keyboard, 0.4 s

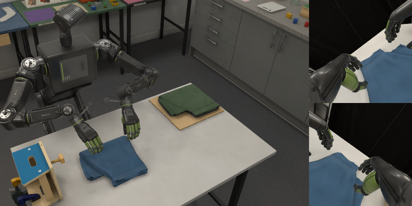R -225 1190 1157, 28 96 -10, 65 -26 -72, 46, tips 14 16 124, 21 77 126, 4 77 125, -12 78 122, -28 80 109. L -82 1197 1256, -1 96 -27, -39 25 89, 46, tips 15 -16 124, 21 -78 125, 4 -78 126, -13 -78 122, -27 -80 110. Base. Camera 1315, 3 62 79, 100 -5 0

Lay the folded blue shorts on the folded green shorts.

R> a31 f9 w30 j2 L> a25 f9 w35 i2 l1
